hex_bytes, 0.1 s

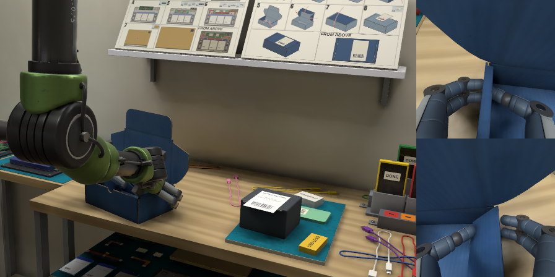R -97 454 1141, 36 68 64, 84 7 -54, 37, tips 0 -23 128, 12 31 133, -12 31 133. L -245 470 1255, 40 70 59, 82 2 -58, 4, tips 0 11 127, 12 -10 129, -12 -10 130. Base. Camera 1308, 1 24 97, 100 -5 0

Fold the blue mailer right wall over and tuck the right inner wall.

8008138007F180E807B70800800800800800800800800800800800800800800800FFF800800800800800800800800800800800800
